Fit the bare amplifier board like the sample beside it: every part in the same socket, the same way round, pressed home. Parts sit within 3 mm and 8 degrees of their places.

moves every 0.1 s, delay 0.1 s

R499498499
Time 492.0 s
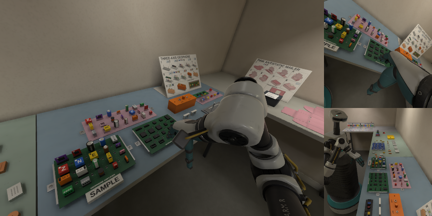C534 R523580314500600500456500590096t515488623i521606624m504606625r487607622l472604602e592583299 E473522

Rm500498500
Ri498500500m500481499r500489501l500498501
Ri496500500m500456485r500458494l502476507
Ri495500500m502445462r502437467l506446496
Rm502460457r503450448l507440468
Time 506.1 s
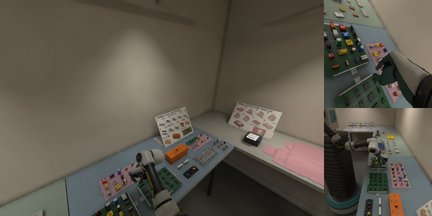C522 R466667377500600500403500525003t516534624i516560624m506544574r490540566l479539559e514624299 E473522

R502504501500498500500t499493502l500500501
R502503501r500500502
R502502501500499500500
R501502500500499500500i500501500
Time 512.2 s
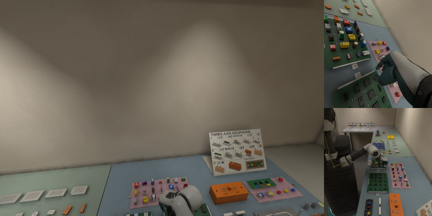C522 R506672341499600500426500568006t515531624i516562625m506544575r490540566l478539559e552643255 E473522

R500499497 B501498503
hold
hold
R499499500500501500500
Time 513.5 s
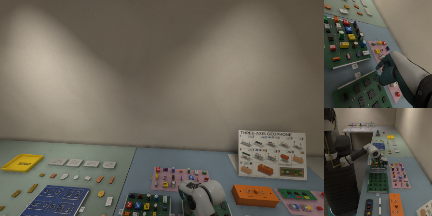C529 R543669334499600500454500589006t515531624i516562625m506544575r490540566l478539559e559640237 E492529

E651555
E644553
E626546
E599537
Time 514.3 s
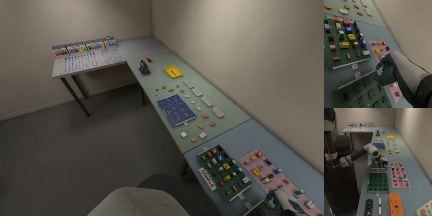C548 R612662261500600501543500590006t515531624i516562625m506544575r490540566l478539559e544632190 E545549

hold
hold
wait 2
E493500
E473501
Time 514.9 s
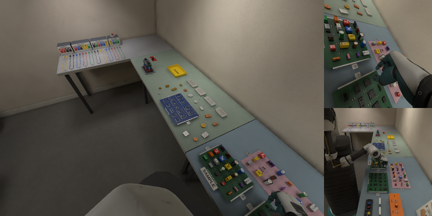C549 R612662260500600501544500590006t515531624i516562625m506544575r490540566l478539559e543632189 E546549

E444502
E413503
E384504
E362504
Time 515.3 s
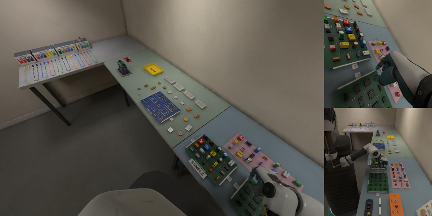C549 R601662287500600501519500598006t515531624i516562625m506544575r490540566l478539559e552632202 E531549

E347505
E340505
E343505
E355505
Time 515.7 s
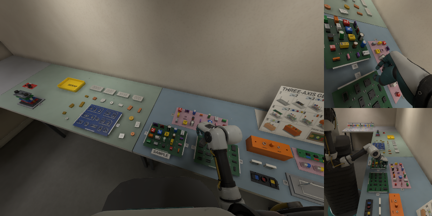C551 R536661340499600500448500585006t515531624i516562625m506544575r490540566l478539559e558632244 E488551

E376504
E403503
E436502
hold
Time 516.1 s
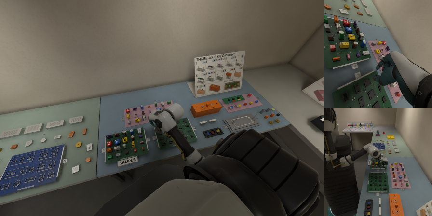C551 R483661345499600500415500552006t515531624i516562625m506544575r490540566l478539559e546631269 E462551

hold
hold
hold
hold
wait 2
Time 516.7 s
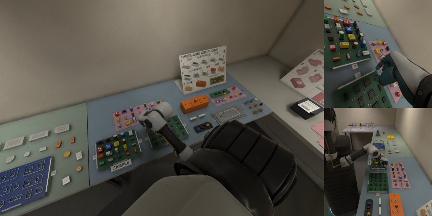C552 R477661344499600500412500548006t515531624i516562625m506544575r490540566l478539559e544631271 E459552

R495501510502493500500
R490503523503484500500
R485506535505477499500
R482509543506472500500
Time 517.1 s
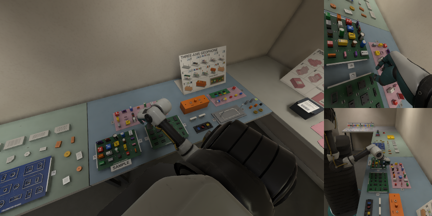C552 R474663353500600504404499529006t515531624i516562625m506544575r490540566l478539559e542630283 E459552

R480510547507469501500
R481510546507469502500
R484510541506472503500
R486510535505476503500
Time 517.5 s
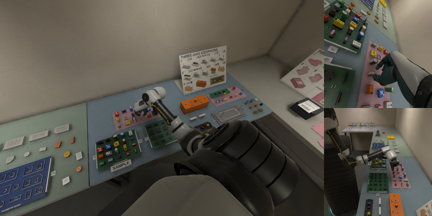C552 R466668373493599512401495484006t515531624i516562625m506544575r490540566l478539559e531622305 E459552

R490510525504482502500
R494511516503488501500
R498509507502494501500
hold
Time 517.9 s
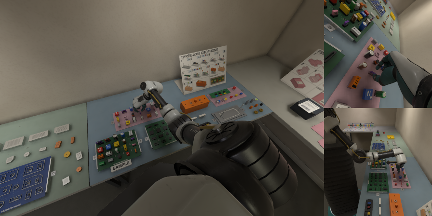C552 R463673381489598513406494465006t515531624i516562625m506544575r490540566l478539559e522615314 E459552

R500499499
hold
hold
R499501499
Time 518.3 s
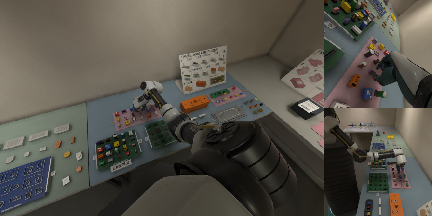C552 R463673382488598514407494465006t515531624i516562625m506544575r490540566l478539559e521614315 E459552

R499505499500499500500
R499507499
R500506499t500502500i500498500
R500504498t500504500i500496500
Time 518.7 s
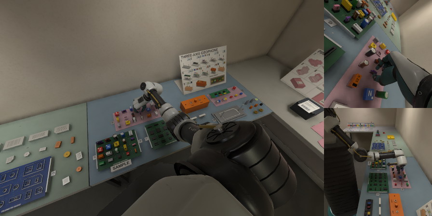C552 R462677382488598514407494464006t515532624i516561625m506544575r490540566l478539559e519613315 E459552

Rt500504500i500496500
Rt500504500i500495500
Rt500504500i500496500
Rt500504500i501495500
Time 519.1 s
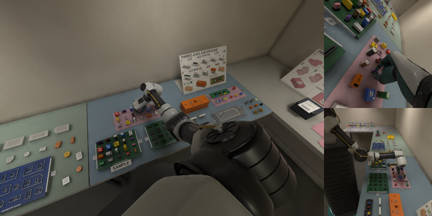C552 R462677382488598514407494464000t515537624i516556626m506544575r490540566l478539559e519613315 E459552

Rt500504500i501495500
Rt500502499i500497499
Rt501506498i501493497m500500497r500500498l501500498
Rt501508497i501492496r500500497
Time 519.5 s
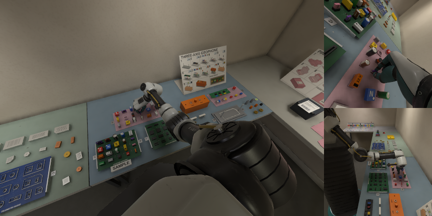C552 R462677382488598514407494464000t515537624i516554626m506544574r490540566l479539559e519613315 E459552

Rt501510497i501491497m500500497r500500497l501500497
Rt501509497m500500497r500500497
R500497499m500500497r500500497l500500498
R500494499m500500497r500500497l500500498
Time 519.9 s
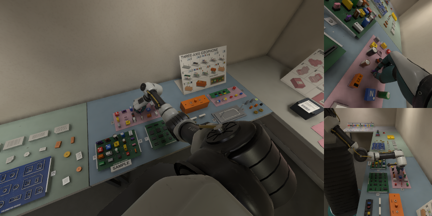C552 R462677382488598514407494464000t515538624i516554626m506544570r490540562l479539556e519613315 E459552

R500489499
R508484496500505499500m500500497r500500497l500501498
R518478493500512499500
R529478489500520500500m500500497r500501498l500501498
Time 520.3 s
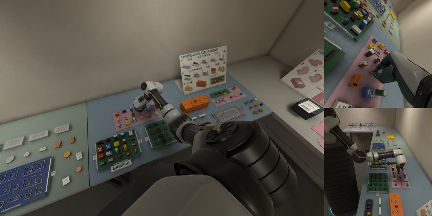C552 R466671380490598515404495472000t515538624i516554626m506544566r491540559l479540553e527617311 E459552

R538483485501526500500
R544488483500530500500m500501497r499501499l500501498
R548490482500534501500
R550492481500537500500
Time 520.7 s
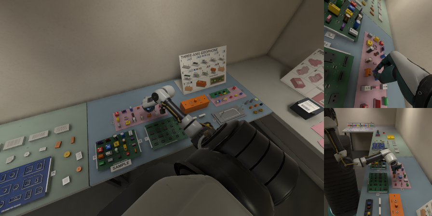C552 R481666375496598518400495508000t515538624i516554626m506545564r490541557l478541551e546622302 E459552

R551494480500537500500r500501499
R550496482501536500500
R550499483501536500500
R550501483500536500500r500502499
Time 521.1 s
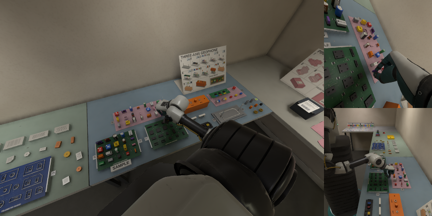C552 R504664367505598517419494559000t515538624i516554626m506545563r490542556l478541551e571618288 E459552

R549504484500534499500
R545509486501532499500
R533515490501524499500
R518518494500513499500
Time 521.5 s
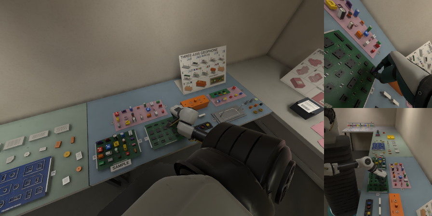C552 R525668360512598513459493591000t515538624i516554626m506545563r490543556l478541551e585611276 E459552

R507513498500506499500
R501505500500502499500
hold
hold
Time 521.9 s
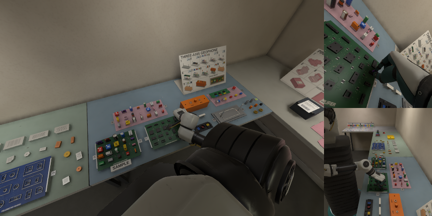C552 R527671360514598512463494593000t515538624i516554626m506545563r490543556l478541551e584613273 E459552

hold
hold
hold
R498499501
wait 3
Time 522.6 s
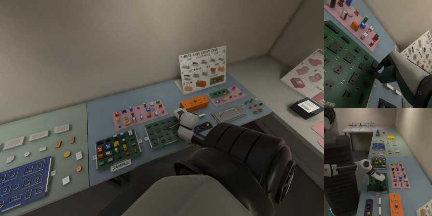C552 R527671360514598512463494593000t515538624i516554626m506545563r490543556l478541551e584613273 E459552

R499500501500503500500
R500501501500505500500
hold
R499501500
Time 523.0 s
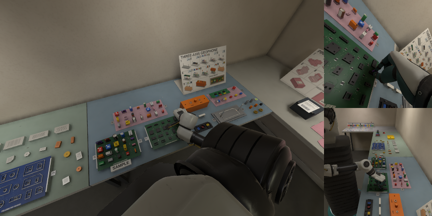C552 R527672360514598511467494594000t515538624i516554626m506545563r490543556l478541551e582614273 E459552

R499502500
R499503500
hold
Rt502508498
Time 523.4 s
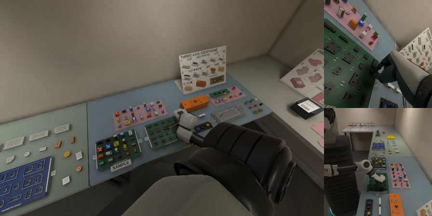C552 R527673360514598512467494594000t515539624i516554626m506545563r490543556l478541551e582615273 E459552

hold
hold
R499498500
R499496500
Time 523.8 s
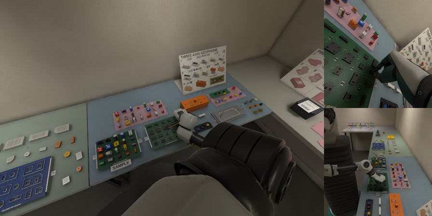C552 R527673360514598512467494594000t515538624i516554626m506545563r490543556l478541551e582615273 E459552

hold
R498498499500501500500
R498499499
R498500500
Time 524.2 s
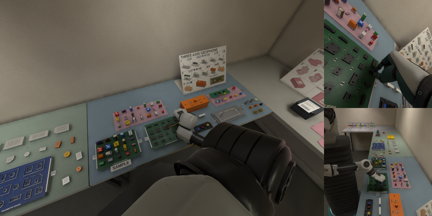C552 R527672360514598511468494595000t515538624i516554626m506545563r490543556l478541551e582615273 E459552

R499502500
R499502500
R500502500
hold
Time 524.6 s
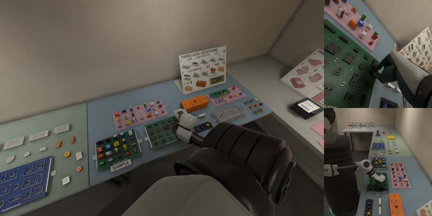C552 R527673360514598511468494595000t515538624i516554626m506545563r490543556l478541551e581615272 E459552

hold
R499501500
Rt503511496i502488495r500500501
R499501499502500500500t504519492i504480491m500500501r500499501l500500501
